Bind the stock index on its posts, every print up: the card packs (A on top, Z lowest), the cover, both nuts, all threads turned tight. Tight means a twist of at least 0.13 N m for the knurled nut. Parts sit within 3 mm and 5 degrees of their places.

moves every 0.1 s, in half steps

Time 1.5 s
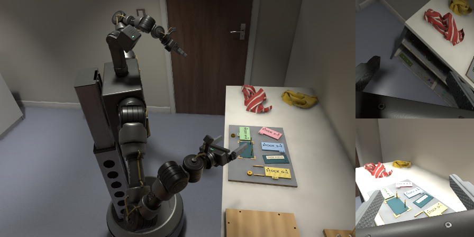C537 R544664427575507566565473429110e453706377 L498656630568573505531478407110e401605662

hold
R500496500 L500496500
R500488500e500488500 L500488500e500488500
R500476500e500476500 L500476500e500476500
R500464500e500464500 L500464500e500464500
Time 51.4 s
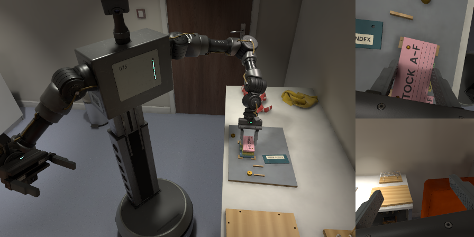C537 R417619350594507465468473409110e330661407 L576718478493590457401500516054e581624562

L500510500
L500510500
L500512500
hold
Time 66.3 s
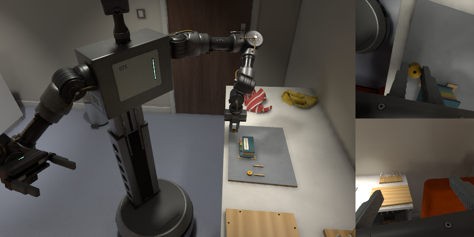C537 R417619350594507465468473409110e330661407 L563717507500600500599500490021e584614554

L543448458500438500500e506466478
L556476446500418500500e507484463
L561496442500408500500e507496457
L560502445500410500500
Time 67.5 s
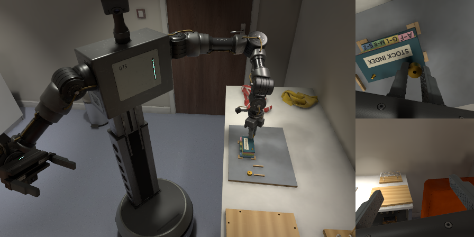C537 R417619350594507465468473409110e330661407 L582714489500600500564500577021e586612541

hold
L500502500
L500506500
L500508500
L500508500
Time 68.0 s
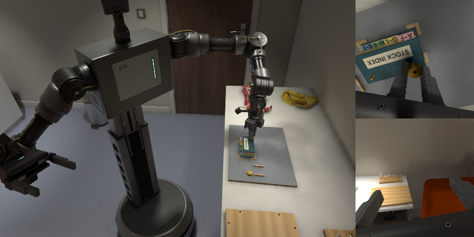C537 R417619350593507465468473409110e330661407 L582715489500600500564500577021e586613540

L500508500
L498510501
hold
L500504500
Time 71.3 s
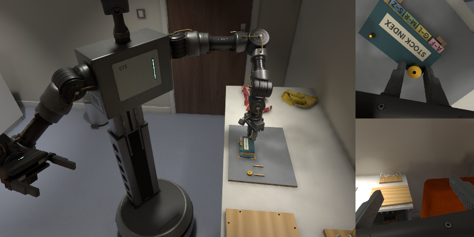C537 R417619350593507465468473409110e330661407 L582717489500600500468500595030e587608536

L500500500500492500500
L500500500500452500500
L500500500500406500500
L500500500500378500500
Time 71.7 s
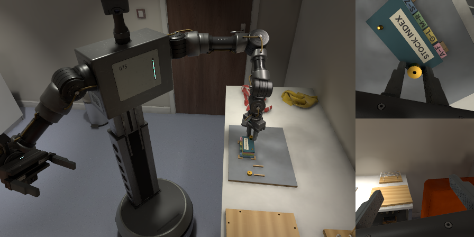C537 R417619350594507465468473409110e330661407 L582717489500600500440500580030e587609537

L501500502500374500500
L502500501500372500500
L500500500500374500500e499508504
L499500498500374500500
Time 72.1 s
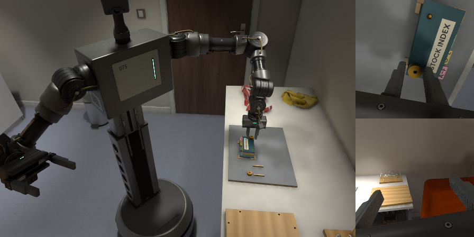C537 R417619350594507465468473409110e330661407 L582717489500600500400500505030e586612539

L499500498500374500500
L500500500500374500500
L499500502502374499500
L501500502502374499500e499508504
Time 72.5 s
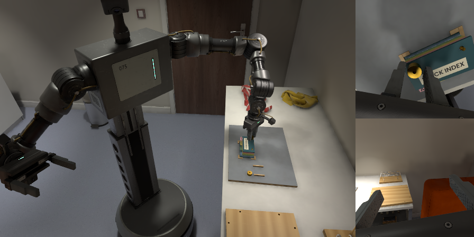C537 R417619350594507465468473409110e330661407 L582717489500600500433500426030e586615540

L500500500500372500500
L500498500500372500500
L500500500500374500500
L500500500500374500500e499508502
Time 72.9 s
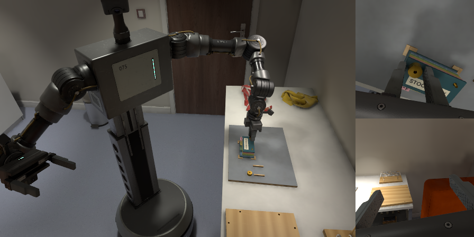C537 R417619350594507465468473409110e330661407 L582717489500600500515500401030e586617542

L500500500500374500500
L500500500502374499500
L500500500502374499500
L500500500500374500500e499508502
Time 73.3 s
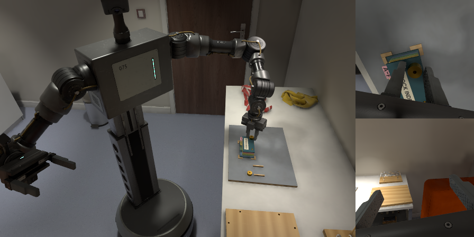C537 R417619350594507465468473409110e330661407 L582717489500600500585500448030e585619542

L500500500500372500500
L500500500500374500500
L500500500500374500500
L501500502500372500500e499506502
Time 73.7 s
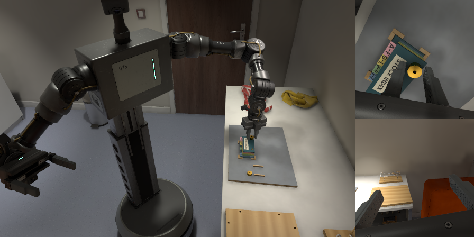C537 R417619350594507465468473409110e330661407 L582717489500600500594500533030e585621543

L498500501500382500481
L500498500500422500500
L500500500500468500500
hold
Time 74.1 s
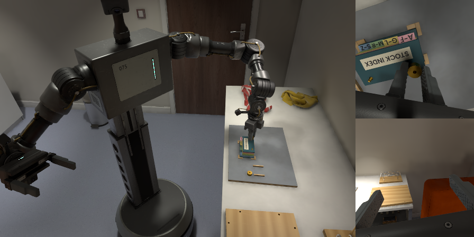C537 R417619350594507465468473409110e330661407 L582716489500600500562500579021e585622544

hold
hold
L500500500500508500500
L500500500500548500500
L500500500500594500500
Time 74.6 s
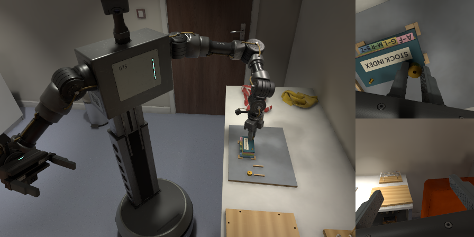C537 R417619350594507465468473409110e330661407 L582716489500600500571500571021e585622544

L500500500500620500500e503488495
L500500500500628500500
L500500500500626500500
L500500500500626500500
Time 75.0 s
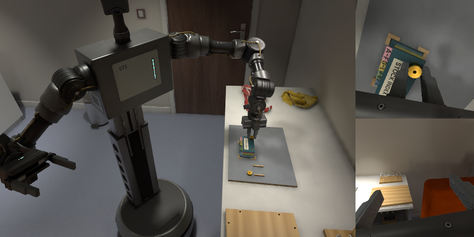C537 R417619350593507465468473409110e330661407 L582717489500600500600500493021e585620543

L500500500500628500500e503484495
L500500500500626500500
L500500500500626500500
L500500500500626500500
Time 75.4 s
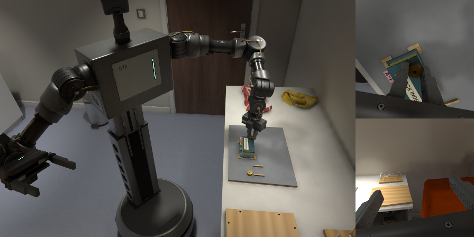C537 R417619350593507465468473409110e330661407 L582717489500600500558500419021e586618542

L500500500500628500500
L500500500500626500500e502486493
L500500500500628500500
L500500500500628500500
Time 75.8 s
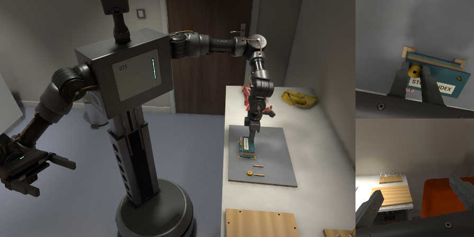C537 R417619350593507465468473409110e330661407 L582717489500600500474500403021e586616541

L500500500500628500500
L500500500500628500500e502486491
L500500500500628500500
L500500500500626500500
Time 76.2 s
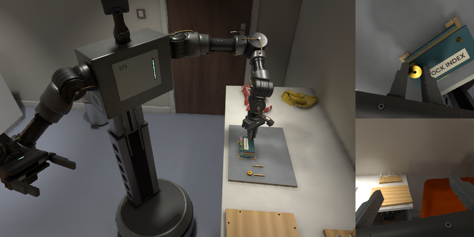C537 R417619350594507465468473409110e330661407 L582717489500600500409500459021e586613540

L500500500500628500500
L500500500500628500500e502482491
L500500500500626500500
L500500500500626500500
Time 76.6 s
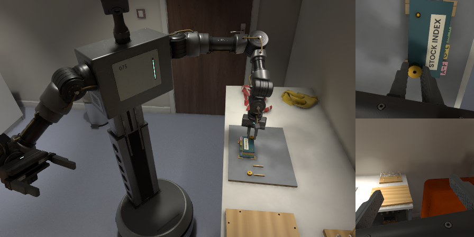C537 R417619350593507465468473409110e330661407 L582717489500600500410500545021e586610538

L500500500500626500500
L500500500500618500510
L500500500500578500509
L500500500500534500500
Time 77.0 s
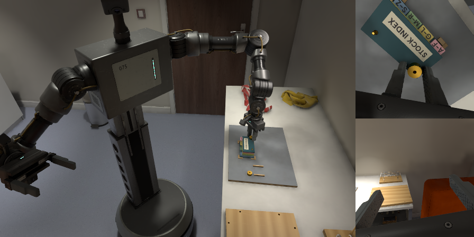C537 R417619350593507465468473409110e330661407 L582717489500600500466500594031e587609537

hold
hold
hold
L501500502500450500500e500500500
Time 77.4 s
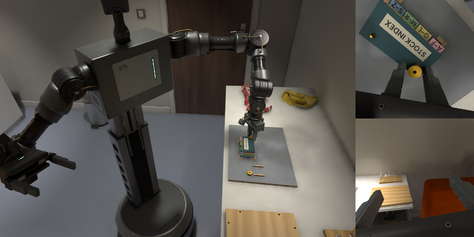C537 R417619350593507465468473409110e330661407 L582717489500600500466500594030e587609537

L500500500500402500500
L500500500500376500500
L500500500500372500500
L501500502500372500500
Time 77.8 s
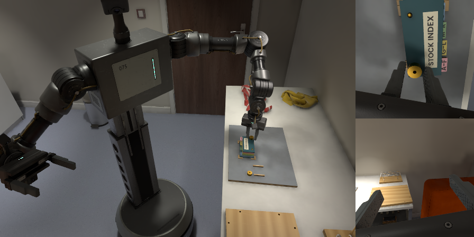C537 R417619350594507465468473409110e330661407 L582717489500600500407500537030e586611538

L500500500500374500500e499510504
L498500501500374500500
L499498498500374500500
L500498500500374500500
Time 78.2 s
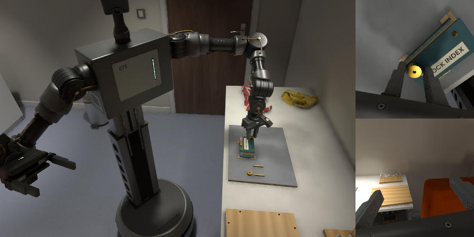C537 R417619350594507465468473409110e330661407 L582717489500600500412500452030e586613540

L501500502500374500500e499506504
L501500502500372500500
L500500500502372499500
L500500500502374499500
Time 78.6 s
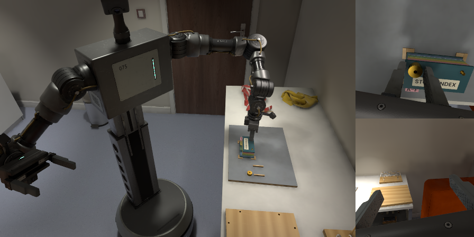C537 R417619350594507465468473409110e330661407 L582717489500600500482500402030e586615541

L499500498500372500500
L500502500500374500500
L500500500500374500500e499506504
L500500500500374500500
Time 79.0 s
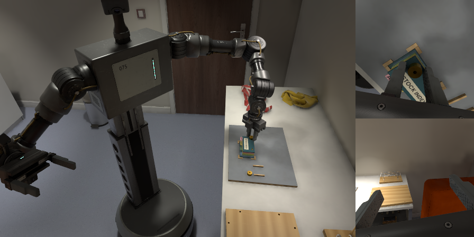C537 R417619350594507465468473409110e330661407 L582717489500600500564500423030e585618542

L500498500500374500500
L500500500500374500500
L501500502500372500500e499506502
L500500500500372500500
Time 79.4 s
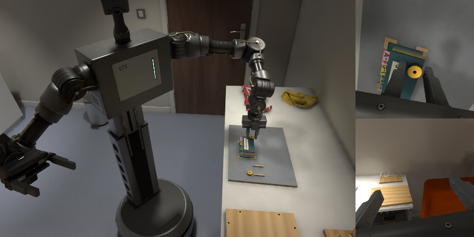C537 R417619350594507465468473409110e330661407 L582717489500600500600500500030e585620543

L500500500500372500500
L500500500500372500500
L500500500500382500481
L500500500500424500500
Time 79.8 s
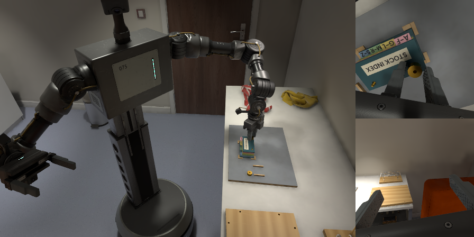C537 R417619350594507465468473409110e330661407 L582717489500600500567500574030e585622544

L501500502500468500500
L500500500500494500500
hold
hold
L500500500500508500500
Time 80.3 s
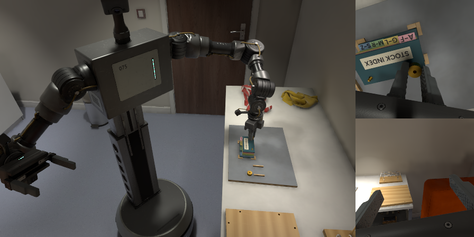C537 R417619350594507465468473409110e330661407 L582717489500600500562500579020e584623544

L500500500500550500500e502490493
L500500500500594500500
L500500500500620500500
L500500500500624500500
